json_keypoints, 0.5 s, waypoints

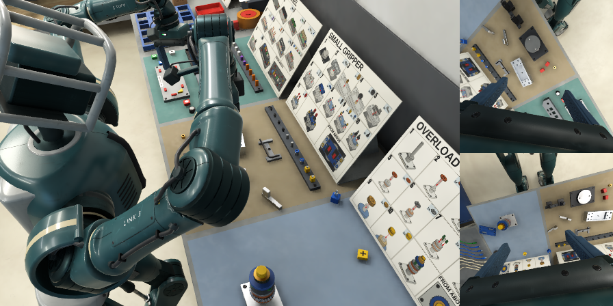R 351 -33 388, 0 0 -100, 0 100 0, 110. L 329 389 289, 11 -18 -98, -66 72 -21, 110. Base. Camera 225 -674 938, 15 71 -69, 96 -27 -7
{"right": {"points": [350.9, -33.4, 507.9, 350.9, -98.1, 387.8, 351.1, 31.9, 388.1]}, "left": {"points": [316.0, 411.3, 406.0, 286.6, 436.2, 275.0, 372.0, 342.0, 302.6]}, "base": [0.0, 0.0, 0.000]}

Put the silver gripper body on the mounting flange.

{"left": {"points": [351.7, 433.5, 340.1, 305.3, 429.1, 211.8, 419.2, 372.4, 238.5]}, "base": [-0.1, 0.0, 0.000]}
